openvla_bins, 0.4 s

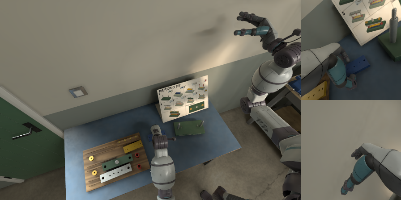R 425 -361 723, -91 -33 25, 41 -80 45, 119, tips 21 -14 152, 30 130 154, 6 130 155. L 48 276 1184, 2 53 85, 30 81 -51, 34, tips 23 -20 140, 23 -95 141, 9 -54 93. Base. Camera 1156, -3 -55 -83

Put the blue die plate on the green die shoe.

128 128 128 128 128 128 255 128 128 128 128 128 128 128 128 128 128 132 134 128 128 128 70 128 127 126 128 128 127 128 128 128 128 128 128
